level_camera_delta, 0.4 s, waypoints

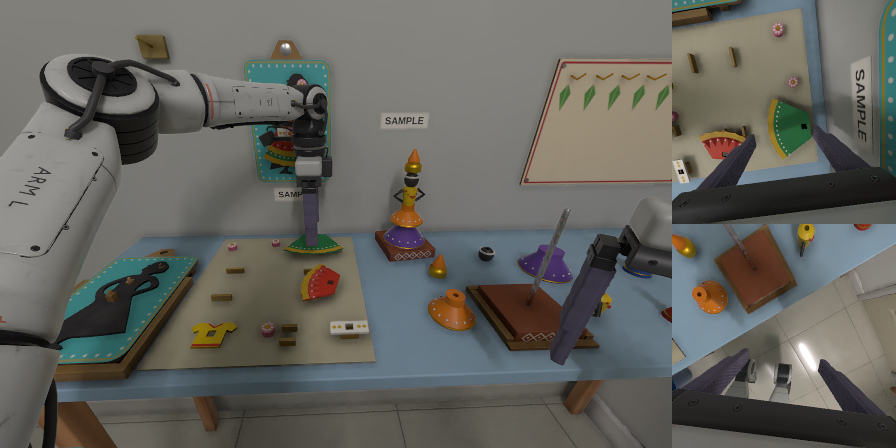R 294 240 152, 0 100 0, 81 0 -59, 128. L -52 271 537, 0 100 1, -4 -1 100, 104. Base. Head 36 26. Camera 334, 0 44 90, 100 0 0

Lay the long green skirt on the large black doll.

R500500500 L500536511 B500500500
